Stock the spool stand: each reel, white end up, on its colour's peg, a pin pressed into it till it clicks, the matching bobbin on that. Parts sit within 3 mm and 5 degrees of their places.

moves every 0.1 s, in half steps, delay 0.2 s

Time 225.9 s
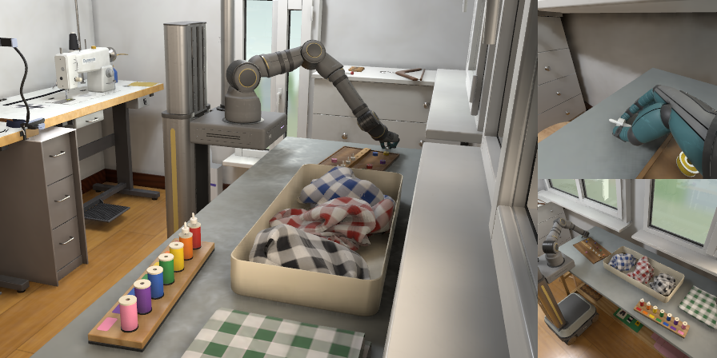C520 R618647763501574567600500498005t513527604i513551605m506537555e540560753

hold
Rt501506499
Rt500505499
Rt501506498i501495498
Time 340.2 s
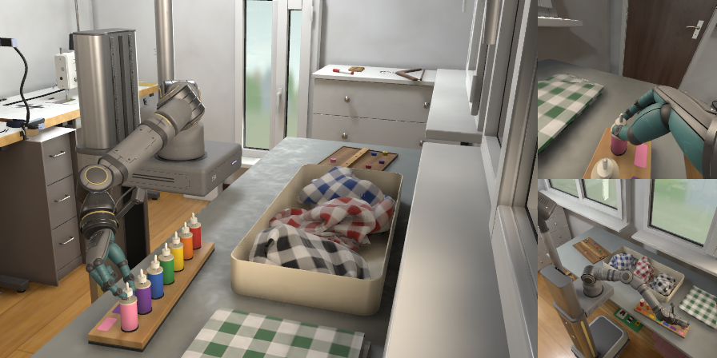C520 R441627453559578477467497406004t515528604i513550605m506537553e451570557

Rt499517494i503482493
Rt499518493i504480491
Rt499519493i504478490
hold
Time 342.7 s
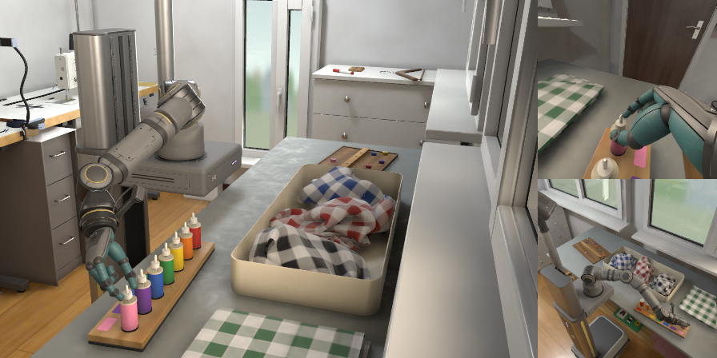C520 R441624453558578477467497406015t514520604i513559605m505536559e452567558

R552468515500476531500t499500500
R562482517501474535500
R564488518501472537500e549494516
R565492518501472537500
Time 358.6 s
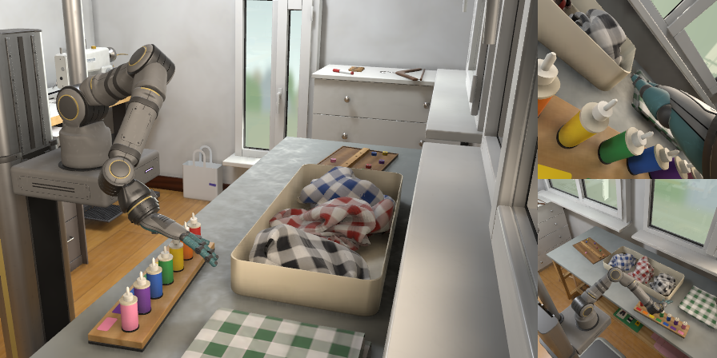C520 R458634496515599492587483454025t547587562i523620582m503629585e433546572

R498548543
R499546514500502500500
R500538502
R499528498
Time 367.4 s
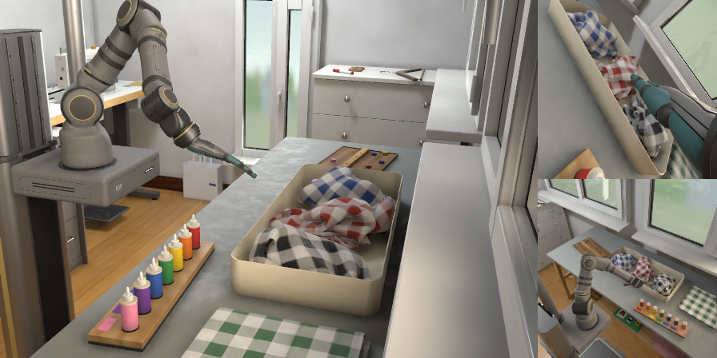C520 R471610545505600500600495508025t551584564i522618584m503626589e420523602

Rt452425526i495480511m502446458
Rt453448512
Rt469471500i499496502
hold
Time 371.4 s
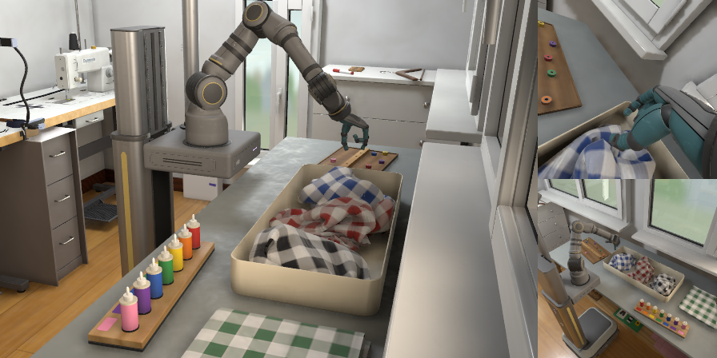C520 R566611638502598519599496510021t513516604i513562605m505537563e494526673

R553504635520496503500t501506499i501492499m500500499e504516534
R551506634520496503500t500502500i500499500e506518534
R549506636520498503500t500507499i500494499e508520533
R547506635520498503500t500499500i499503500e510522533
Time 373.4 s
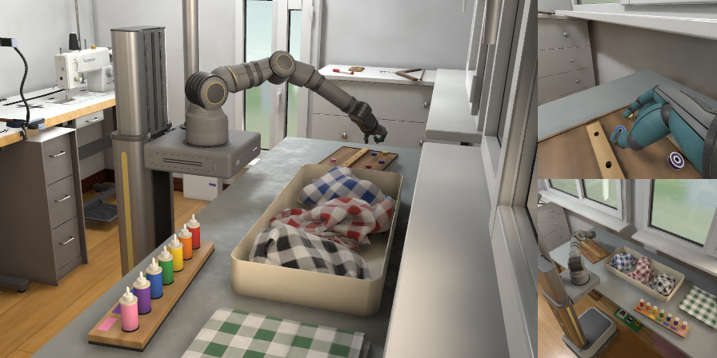C520 R598637739488577563598500519017t513519604i513560605m505537563e510566693

hold
hold
hold
hold
R499498498
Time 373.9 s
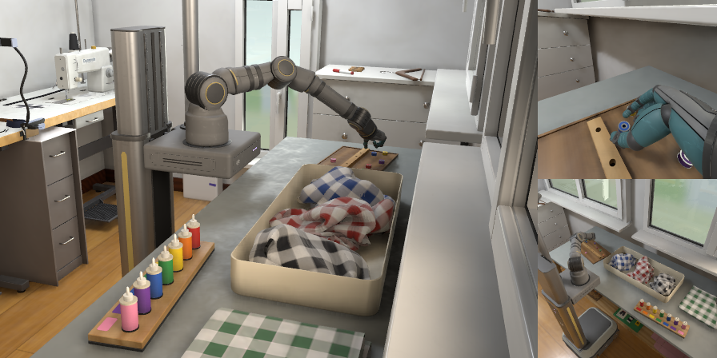C520 R598639739488577563598500518017t513519604i513560605m505537563e510567693

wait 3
R510506500
R518514500
R522522501
R516526500
R508526500
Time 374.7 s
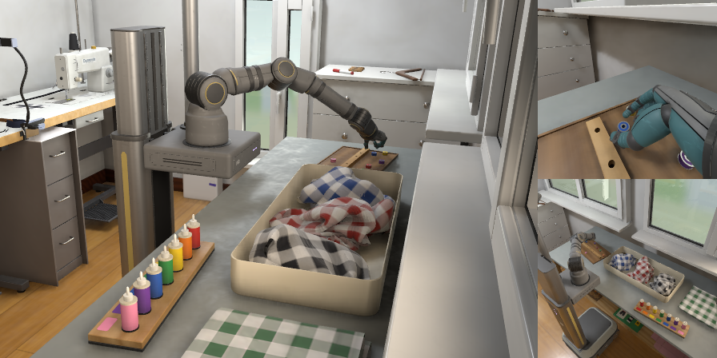C520 R599640740488577563598500518017t513519604i513560605m505537563e511571691

R504522499
R502514500
hold
R500500498
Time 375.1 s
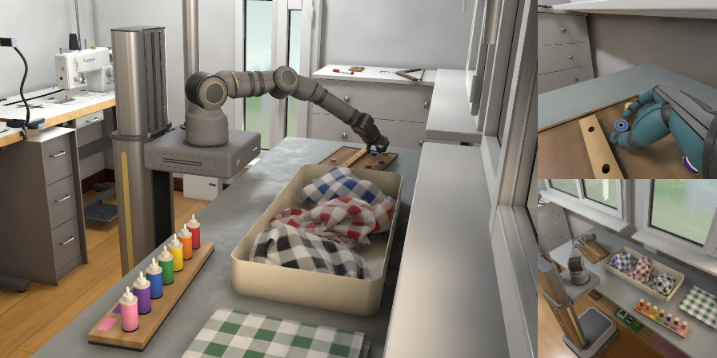C520 R601645740488577563598500518017t513519604i513560605m505537563e512576690

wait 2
Rt500504500i500497500
hold
Rt500504500i500497500
Rt500503500i500497500
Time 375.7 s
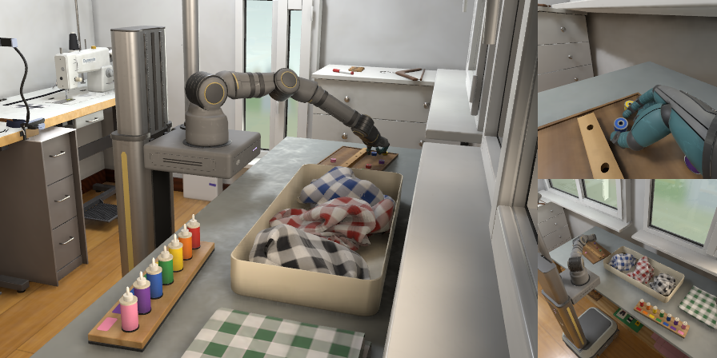C520 R601645740488577563598500518015t513520604i513559605m505537563e512576690

Rt500503500i500497500
Rt500503500i500496500
Rt500503500i500496500
Rt500503500i500496500
Rt500501499i500498499m500500499
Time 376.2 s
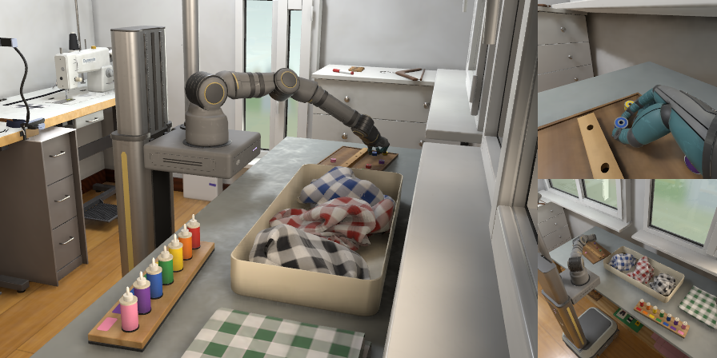C520 R601645740488577563598500518008t513525604i513554605m505537563e512576690

Rt500506498i501494498m500500498
Rt500510497i501491497m500500497
hold
R499496498m500500497
R499492498t501509498
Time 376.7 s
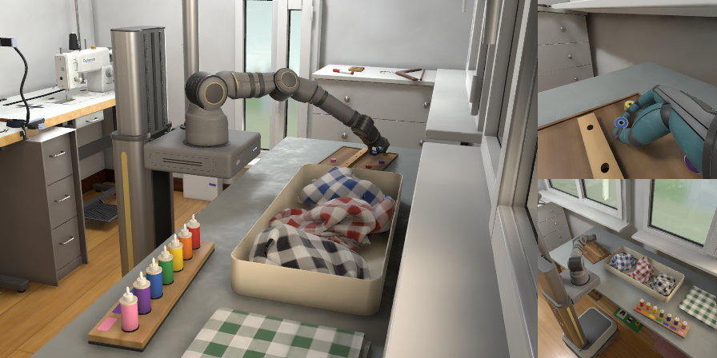C520 R601645740488577563598500518007t513526604i513553605m505537560e512576690

R500486500m500500497
R500478500
R500470498
R499460498m500500498
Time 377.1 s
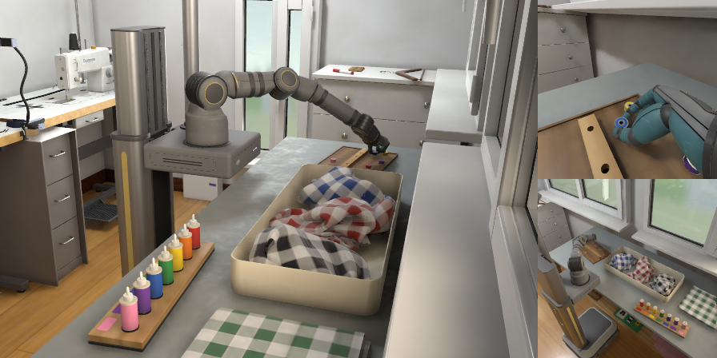C520 R601644740488576563598500518007t513526604i513553605m505537557e512575690

R499462498
R498474500
Rm500500498
hold
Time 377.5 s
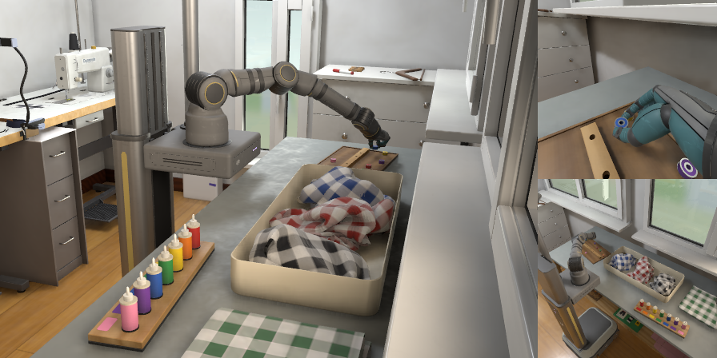C520 R601638740488577563598500518007t513526604i513553605m505537555e512570691

hold
R500468490m500501498
R499438479500502500500e488452507
R495406462498506500500e479420509
R489394444498508500500e469406507
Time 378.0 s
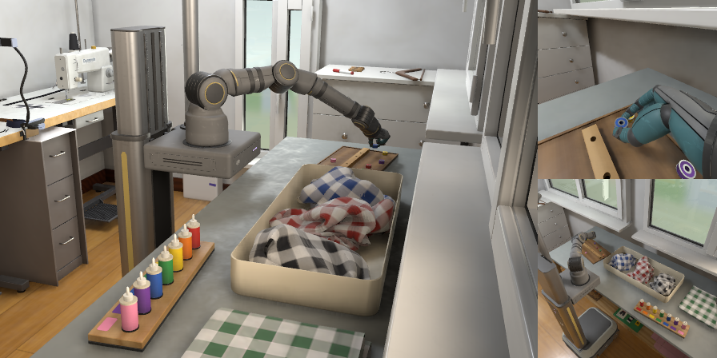C520 R601636740488576563598500518007t513526604i513553605m505538553e511567691

R484396424498510500500
R477408403498512500500
R470430389498512500500
R464448380498514501500
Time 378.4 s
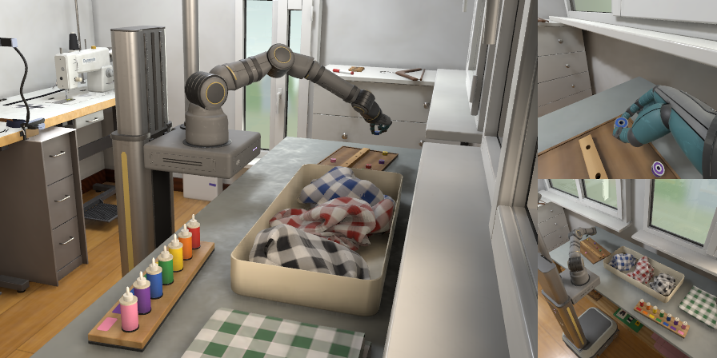C520 R600620730492577563599500514007t513526604i513553605m505538552e506552691

R460468372500514502500e472434472
R458482370500514502500e476446471
R457490368498516500500e479454470
R457494368498516500500e482458467
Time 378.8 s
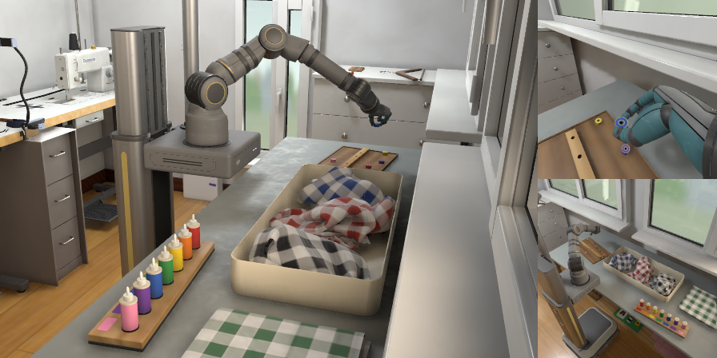C520 R594611711497578563600500506007t513526604i513553605m505538552e501539686

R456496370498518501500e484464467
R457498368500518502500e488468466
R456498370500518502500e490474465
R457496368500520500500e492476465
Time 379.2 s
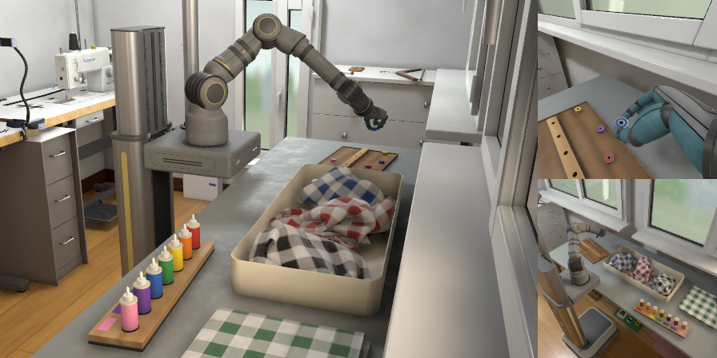C520 R588610690503578562600500496007t513526604i513553605m505538552e498533681

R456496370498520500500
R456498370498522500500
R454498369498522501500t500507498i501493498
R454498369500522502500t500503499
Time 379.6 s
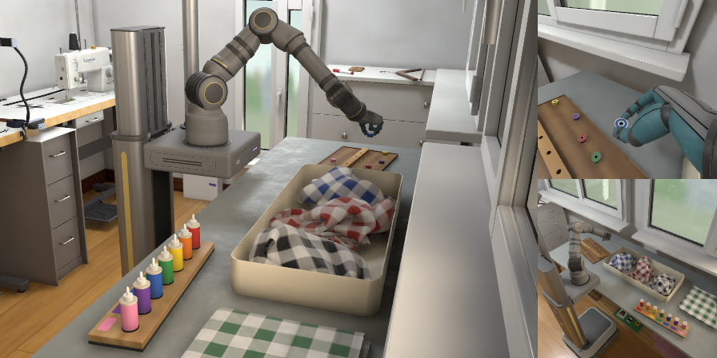C520 R581610669510578561599499485000t513531603i514548603m505538552e497529675

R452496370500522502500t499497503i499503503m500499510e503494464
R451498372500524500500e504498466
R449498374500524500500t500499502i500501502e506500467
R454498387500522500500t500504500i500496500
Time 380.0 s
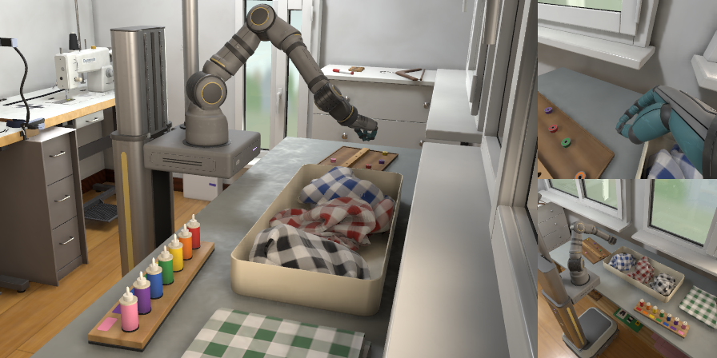C520 R574610647517579559596500472000t513533603i514547604m505537557e497527669

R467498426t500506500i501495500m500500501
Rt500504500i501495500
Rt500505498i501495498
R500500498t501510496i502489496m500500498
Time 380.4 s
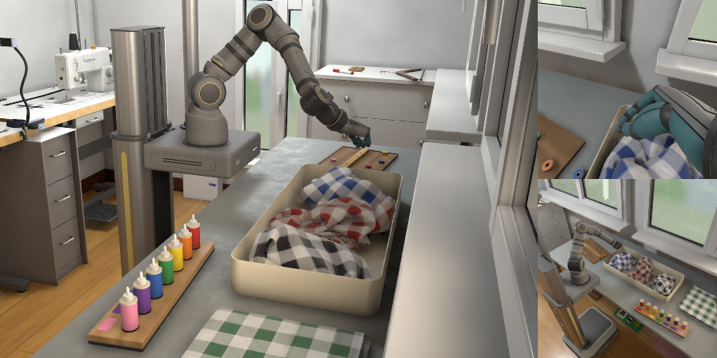C520 R567609631524578557592500462000t513535605i514545606m505537562e498527664

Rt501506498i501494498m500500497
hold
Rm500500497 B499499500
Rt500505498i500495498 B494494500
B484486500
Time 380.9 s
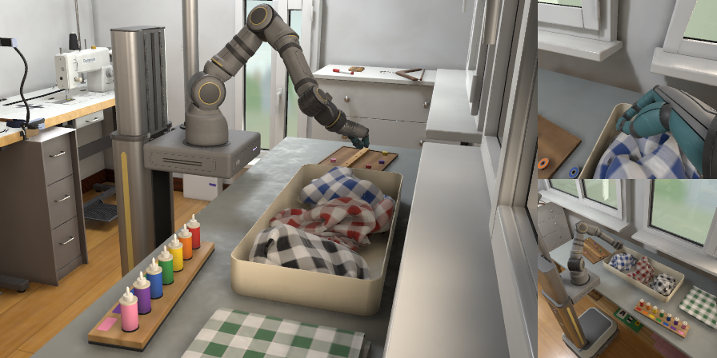C520 R567609630524579557592500462000t513536604i515544606m505537560e498528664

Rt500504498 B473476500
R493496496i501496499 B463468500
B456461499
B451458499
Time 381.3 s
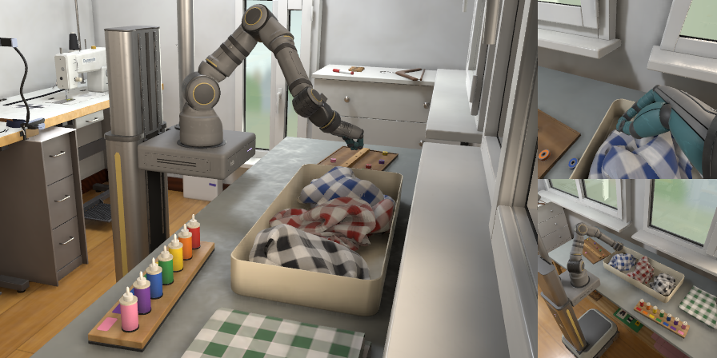C520 R558610626524579557592500462000t512535604i514544605m505537558e486528659

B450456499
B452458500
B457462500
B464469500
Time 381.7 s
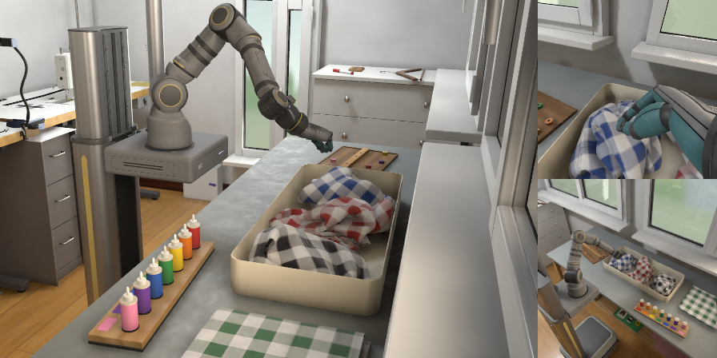C520 R534609616524579557592500461000t512535604i514544606m505537558e462527649

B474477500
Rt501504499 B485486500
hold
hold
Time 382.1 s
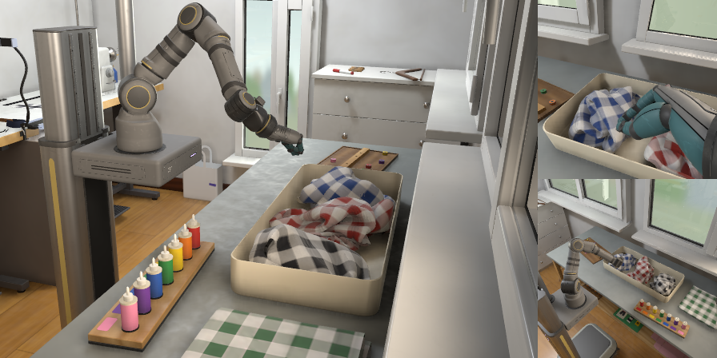C520 R518609609524578557592499461000t512535604i514544606m505537558e450527643

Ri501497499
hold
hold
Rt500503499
